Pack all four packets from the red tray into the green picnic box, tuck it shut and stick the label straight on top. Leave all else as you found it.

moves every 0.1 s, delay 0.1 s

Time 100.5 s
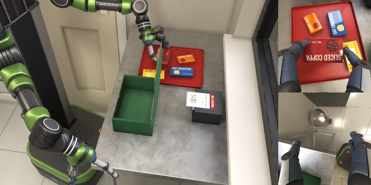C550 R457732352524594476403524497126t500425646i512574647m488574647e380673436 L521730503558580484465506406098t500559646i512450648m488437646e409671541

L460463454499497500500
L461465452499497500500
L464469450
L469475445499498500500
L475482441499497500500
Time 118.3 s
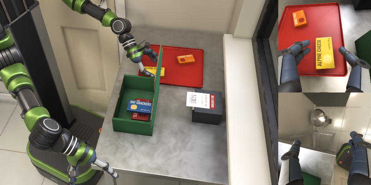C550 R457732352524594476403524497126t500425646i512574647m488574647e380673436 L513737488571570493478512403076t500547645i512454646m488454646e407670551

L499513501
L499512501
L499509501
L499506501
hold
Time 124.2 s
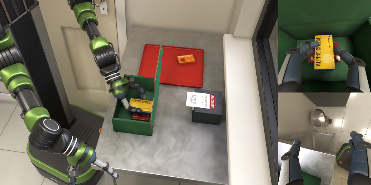C550 R457732351524594476403524497126t500425646i512574647m488574647e380673436 L497732432570571488472512405047t500534645i512477645m488463647e430673534

L501456537i500482501m500493499
L502459548500499500500i500485501m500497499
L504465557500497500500
L505476564501496500500m500501500
L507484569501494500500
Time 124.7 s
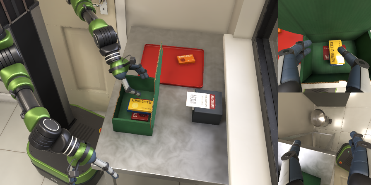C550 R457732352524594476403524497126t500425646i512574647m488574647e380673436 L498717447570571489473511404071t500544645i512457646m488456646e424673547

L509492571501494499500
L513496571500493499500
L521500566500493499500
L530503561500492499500
L542507553501492499500
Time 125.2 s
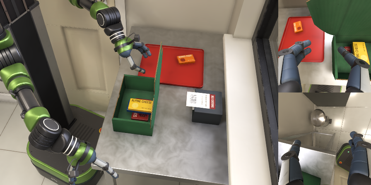C550 R457732352524594476403524497126t500425646i512574647m488574647e380673436 L504713476570571495481512403071t500544645i512457646m488456646e408668559

L551510547501492500500
L558512542501493500500
L561512540500493500500
L562513540500493499500
L561514539500493499500
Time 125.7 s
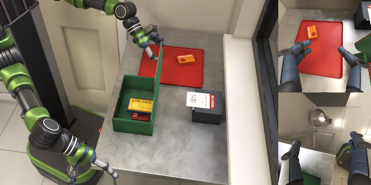C550 R457732351524594476403524497126t500425646i512574647m488574647e380673436 L522717492570571502490512401071t500545645i512457646m488456646e408670548

L557517536500493499500
L551520531501493500500
L540524523501493500500
L530525516501494500500
L519522510500495500500
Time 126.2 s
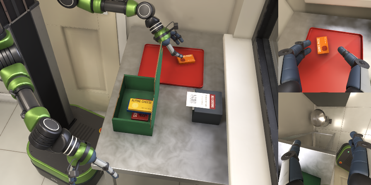C550 R458732352524594476403524497126t500425646i512574647m488574647e380673436 L546726506570571509500513401071t500545645i512457646m488456646e424673539

L511517506
L505510503500498500500
hold
hold
L500500500
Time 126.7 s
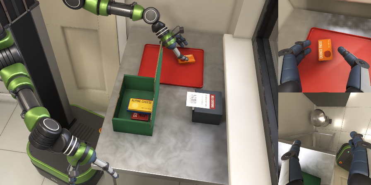C550 R457732352524594476403524497126t500425646i512574647m488574647e380673437 L550731508570571512504513401071t500545645i512457646m488456646e427673538

hold
hold
L502506501
L505513502
L508522502
L508526502
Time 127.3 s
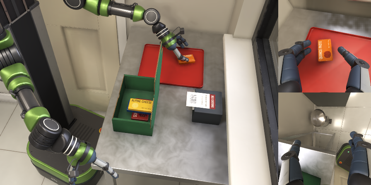C550 R457732352524594476403524497126t500425646i512574647m488574647e380673436 L551734508570571512504513401071t500545645i512457646m488456646e430673538

L506524502
L502519502
hold
L499505501
hold
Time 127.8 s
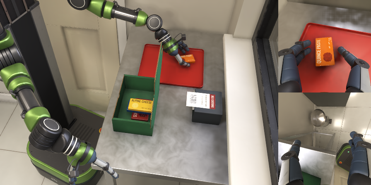C550 R458732352524594476403524497126t500425646i512574647m488574647e380673437 L553741509570571512504513401071t500545645i512457646m488456646e433673537

hold
hold
Lt500496500i500504500m500504500
Lt500488500i500512500m500512500
Lt500488500i500512500m500512500
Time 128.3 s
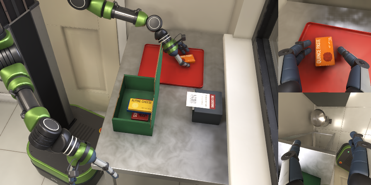C550 R457732352524594476403524497126t500425646i512574647m488574647e380673436 L553742508570571512504513401063t500541645i512461646m488460646e433673537

Lt500488500i500512500m500512500
Lt500498500i500501500m500501500
Lt500495499i500504499m500504499
Lt500491498i500506499m500507499
Lt500489498i500508499m500509499
Lt500490498i500507499m500510499
